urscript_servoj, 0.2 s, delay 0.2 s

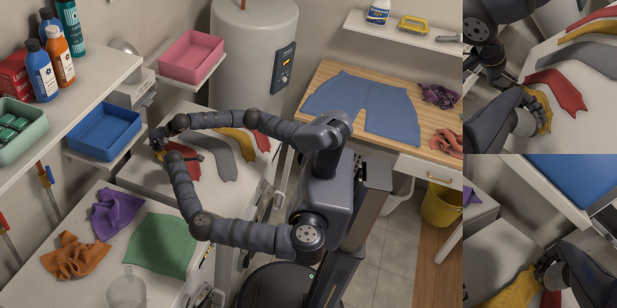R joints 71 35 -65 72 44 -70 45, 721 -261 905, 3 -1 -100, 98 -18 3, 0, tips 16 43 122, 21 57 125, 4 55 124, -12 52 122, -28 54 109. L joints 80 0 -82 60 84 -54 -11, 603 -157 905, 1 -3 -100, -38 93 -3, 0, tips 16 -44 122, 21 -58 125, 4 -56 124, -12 -53 122, -28 -55 109. Torso joints 641. Base. Camera 204 974 2224, 11 -70 -71, -98 -21 6
servoj([1.2414, 0.6154, -1.1279, 1.2551, 0.7683, -1.2171, 0.7880]) # right
rq_move(255) # right
set_thumb([0.016, 0.043, 0.122]) # right
set_index([0.021, 0.057, 0.125]) # right
set_middle([0.004, 0.055, 0.124]) # right
set_ring([-0.012, 0.052, 0.122]) # right
set_little([-0.028, 0.054, 0.109]) # right
servoj([1.4013, 0.0021, -1.4225, 1.0422, 1.4717, -0.9437, -0.1988]) # left
rq_move(255) # left
set_thumb([0.016, -0.044, 0.122]) # left
set_index([0.021, -0.058, 0.125]) # left
set_middle([0.004, -0.056, 0.124]) # left
set_ring([-0.012, -0.053, 0.122]) # left
set_little([-0.028, -0.055, 0.109]) # left
set_torso([0.641])
set_base([0.000, 0.000, 0.0000])

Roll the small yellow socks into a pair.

servoj([1.2524, 0.6796, -1.1043, 1.3840, 0.7882, -1.2989, 0.8141]) # right
set_thumb([0.017, 0.052, 0.118]) # right
set_index([0.021, 0.050, 0.122]) # right
set_middle([0.004, 0.053, 0.123]) # right
set_ring([-0.012, 0.053, 0.122]) # right
set_little([-0.027, 0.055, 0.109]) # right
servoj([1.4386, 0.0367, -1.4174, 1.1681, 1.4451, -0.9796, -0.0844]) # left
set_thumb([0.017, -0.054, 0.118]) # left
set_index([0.020, -0.049, 0.122]) # left
set_middle([0.004, -0.055, 0.124]) # left
set_ring([-0.012, -0.054, 0.122]) # left
